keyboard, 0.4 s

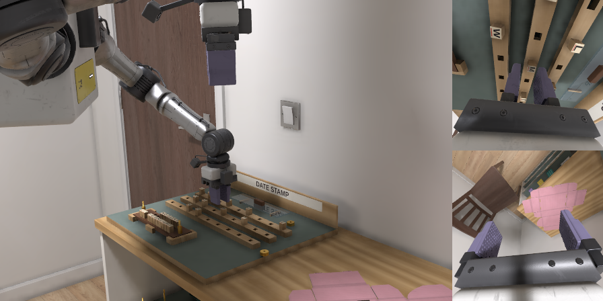R -13 113 875, 0 100 0, -5 0 100, 94. L -40 586 1624, 0 100 0, 80 1 59, 24. Base. Camera 1513, -1 26 97, 100 4 0

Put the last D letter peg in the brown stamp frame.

L> d66 f16 w6
